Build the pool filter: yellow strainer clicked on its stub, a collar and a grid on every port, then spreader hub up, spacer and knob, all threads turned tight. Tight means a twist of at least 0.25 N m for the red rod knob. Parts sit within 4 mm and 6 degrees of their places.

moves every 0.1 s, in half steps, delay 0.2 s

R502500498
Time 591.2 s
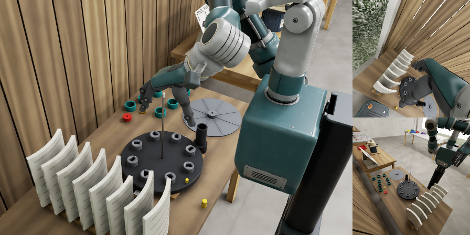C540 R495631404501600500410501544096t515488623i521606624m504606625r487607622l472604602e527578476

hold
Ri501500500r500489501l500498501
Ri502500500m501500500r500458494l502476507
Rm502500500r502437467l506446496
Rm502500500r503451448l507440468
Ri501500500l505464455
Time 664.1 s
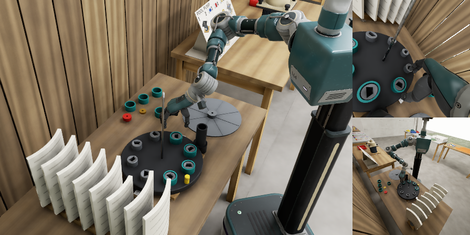C540 R505747529500600499400500501071t515504625i524590626m506590626r490540566l479539560e555673603

R471532599500528500500
R471532599500528502500e517484517
R471532599502530502500
R470530595502528500500
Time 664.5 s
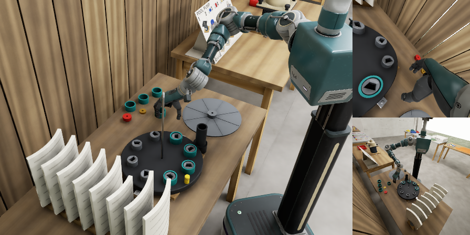C540 R498753550501600499402501521071t515504625i524590626m506590626r490540566l479539560e561670610

R473530588500526500500
R475526578500524502500
R484524558500518502500
R489522539500512500500
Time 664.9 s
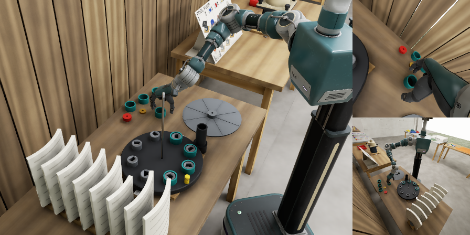C540 R491760570500600499409501540071t515504625i524590626m506590626r490540566l479539560e564668612

R494518521500506500500
R498514511502504500500
hold
R502502500
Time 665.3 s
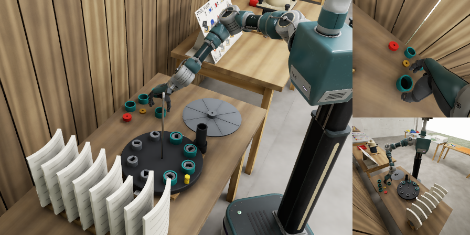C540 R489765578500600499412501548071t515504625i524590626m506590626r490540566l479539560e564670612

hold
hold
R504502497t500501500i499498500m500497500
R504506497t500504500i499496500m500495500
R504512497i500496500m500495500
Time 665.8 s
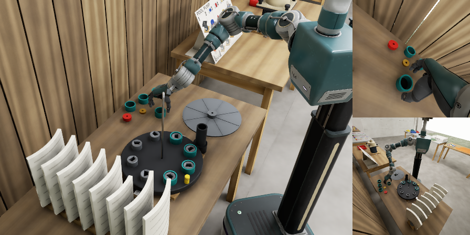C540 R489766578500600500412501548071t515504625i524590626m506590626r490540566l479539560e564670611

R504514497t500504500i500496500m500495500
R504516497t500503500i500496500m500495500
R502516498t500503500i500496500m500495500
R502514500t500503500i500496500m500495500
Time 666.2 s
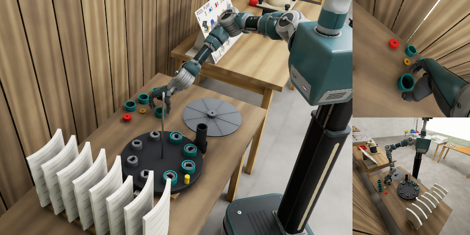C540 R489768578500600500412500548063t515507625i524586626m506584626r490540566l479539560e564672610

R502510500t500504500i500495500m500494500
Rt500504500i500495500m500494500
R502500498t500504500i500495500m500494500
Rt500499500i500494500m500499500
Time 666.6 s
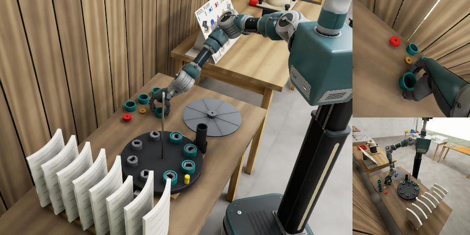C540 R489771578500600500412500548053t515511625i524580626m506577626r490540566l479539560e563674609

Ri500494500
Ri500494500
Rt500508499i500498499m500496498r500500499l500500499
Rt501516498i499496499m500493498r500500497l501500497
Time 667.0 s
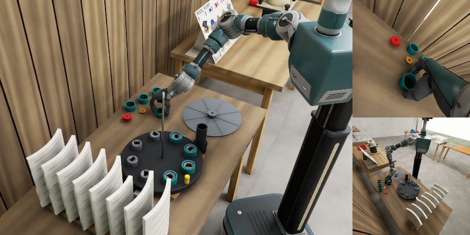C540 R489772578500600500412500548049t515511625i524574626m506574626r490540566l479539560e563674609

Rt501521497i499493498m500491497
R502496500t501518498m500491498r500500497l501501497
R502488498t501519497i499490498m500490497r500500497l501500497
R501476494500498502500r500500497l500500498
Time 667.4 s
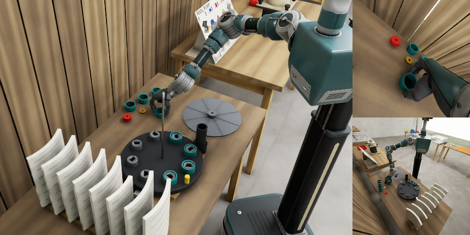C540 R489772578500600500412501548045t515513624i524573625m506573625r490540564l479539557e563674609

R500464476500492502500r500500497l500500498e495482505
R498460454500486500500
R498460429500480500500m500490498r500501497l500501498
R496464411500474500500
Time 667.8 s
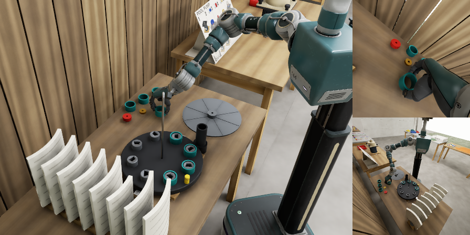C540 R489767576500600500411500546045t515513624i524573625m506573625r490540560l479539554e563672610

R495464403500472500500
R493466402500472500500r499501499l500501499
R493468402500472500500e469506473
R495470401500472500500e466504469
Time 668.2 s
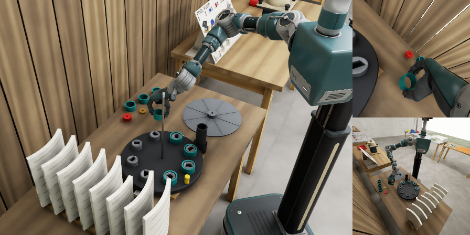C540 R487760559500600500405500530045t516513624i524573625m506573626r490541558l479540552e560672608

R496474409500474500500r500501499l500501499
R496480421500476500500
R497488440500480500500
R498494454500486500500
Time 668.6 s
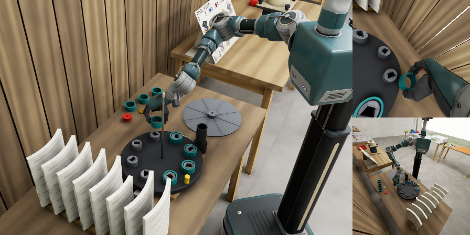C540 R486754538500600500401500510045t516513624i524573625m506573626r490542557l478541551e553673601

R501502469500492500500
R501504482500496500500
R502508489
R501506496500498500500
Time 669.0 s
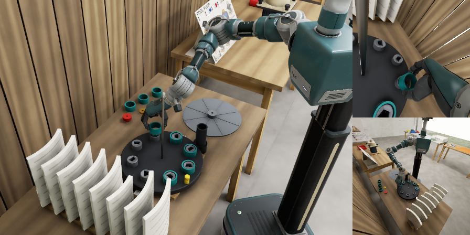C540 R485752528500600500400500499045t516513624i524573625m506573626r490542556l478542551e549675597

hold
R502500500
hold
hold
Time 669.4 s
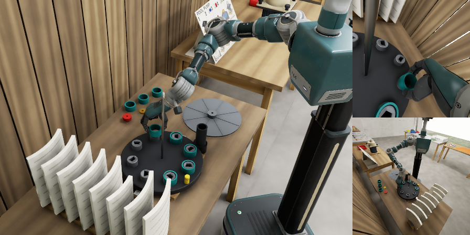C540 R485754527500600500400500498045t516513624i524573625m506573626r490542556l478542551e549676596

hold
R500500500502500502500
R498502500506500501500
R498502498506500501500
R499502496504500499500
R502506498502500500500
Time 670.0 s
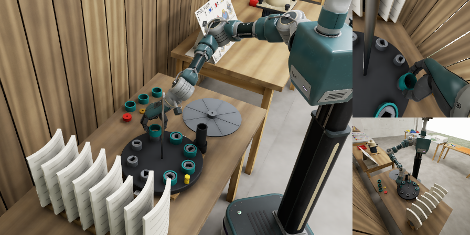C540 R484754527500600502400500498045t516513624i524573625m506573626r490542556l478542551e548676595

R502508498
R502508500
R502508500
R502510500
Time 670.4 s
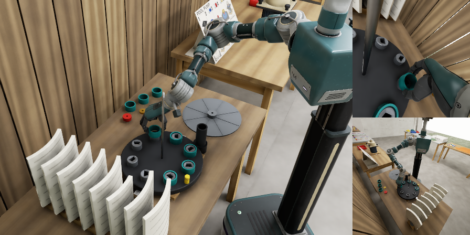C540 R484756527500600504400500498045t516513624i524573625m506573626r490542556l478542551e548677594

R502510498
R502510498
R502508500
R502508500
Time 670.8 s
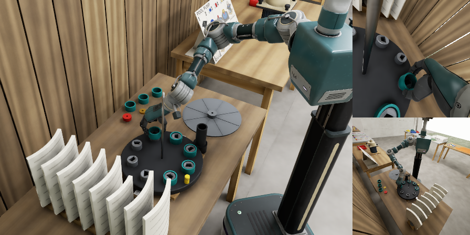C540 R484758527500600504400500498045t516513624i524573625m506573626r490542556l478542551e548678594

R502508500t502519497m499489496r500501499e495500497
R502510498e495500497
R502510498
R502510500
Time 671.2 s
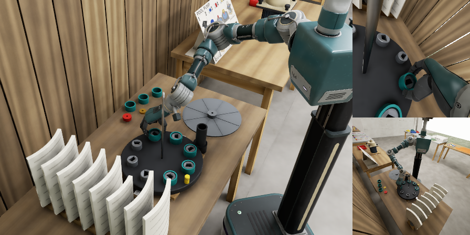C540 R484760527500600504400500498045t516513624i524573625m506572625r490542556l478542551e548679593

R502506500
Rt500519497m500491497
hold
hold
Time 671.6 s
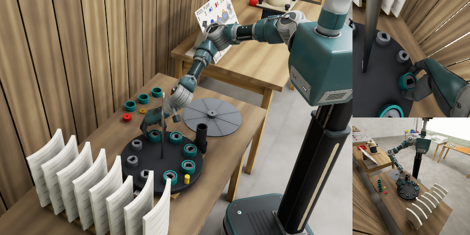C540 R484762527500600504400500498045t517513624i524573625m506572625r490543556l478542551e547680592

R504504499t500510500i500496500m500495499
Rt501500500i500500501m500499500
Rt500499500i500501500m500501500
R504500499t500499500i500502500m500502500
R502486498t500499500i500502499m500502500
R502470500t500498500i500503500m500503500
R503450506500502500500t499493500i500510500m500511500r500499504l500499503
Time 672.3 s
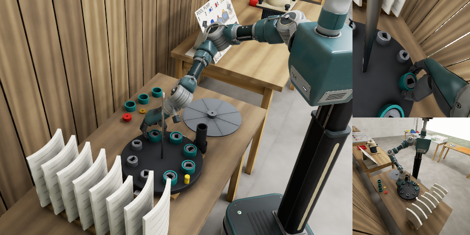C540 R484762527500600504400500498049t517511624i524574626m506574625r490543556l478542551e547680592

R505438515500506500500t499491500i500514500m500515500r500499503
R507442537500512502500t499494500r500498506l501498505
R509456559498520502500t499499500r500499504l500499503e521466539
R509480584498528500500r500500504l500500503
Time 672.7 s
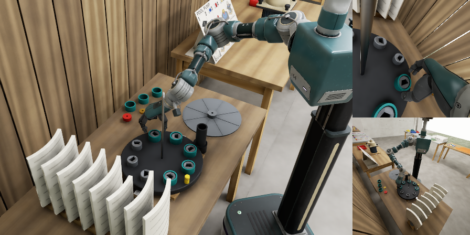C540 R484753529500600504400500500065t516504625i524584626m506584625r490542558l478541553e548676596

R507498598498532500500r500500503l500500502
R504510605500534500500
R500512606500536500500r500500502l501500501
R500516606498536500500r500500502l501500501
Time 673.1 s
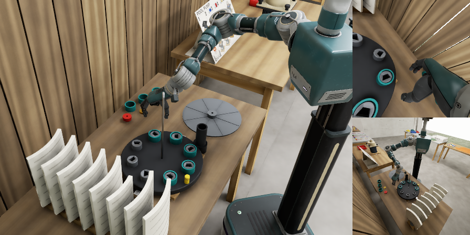C540 R485748545500600502402500518072t515503624i524590625m506590625r490541564l478540557e554670605

R498518606498536502500m501500500r500499501
R498520606500536502500l500499501e522488519
R498522604500536500500e515486514
R498522604500536500500
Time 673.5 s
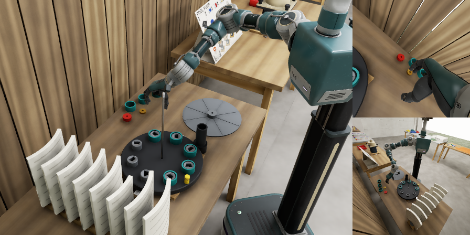C540 R485751568500600501410499543072t515503624i524590625m506590625r490541566l479540558e561667611

R498522604498534502500
R500522604498534502500
R500520602500534500500
R500520593500532500500
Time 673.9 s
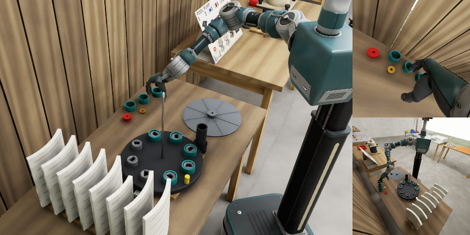C540 R484757591500600500424500565072t515503624i524590625m507590625r490540566l478539559e564665613

R500520581500528500500
R501518561500522500500
R499516543500514500500
R502516524500508500500
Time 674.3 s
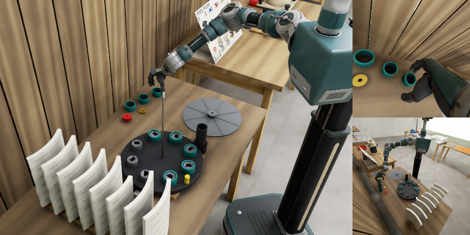C540 R484762611500600500441500581072t515503624i524590625m507590625r490540566l478539559e565667613

R502514512
R503506504500502502500
R502500500
hold
